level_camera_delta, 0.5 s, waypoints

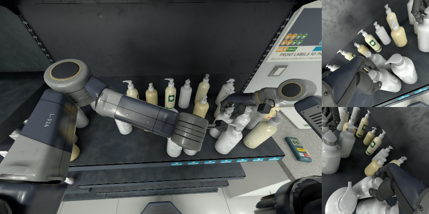R 312 427 363, -2 100 1, -63 -3 77, 28, tips 16 25 125, 22 69 127, 4 67 126, -12 59 122, -28 60 109. L 63 427 261, 0 100 3, 11 3 -99, 27, tips 16 -25 124, 23 -69 126, 4 -66 126, -12 -60 121, -28 -62 109. Base. Camera 596, 0 72 69, 100 0 0

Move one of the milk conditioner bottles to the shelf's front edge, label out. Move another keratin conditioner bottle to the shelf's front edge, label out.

R501501499500500500524t499489500i499511499m501515499r500516500l498520500 L500500500500500500523t500512500i499490499m500488500r500483500l499481500 B500500500
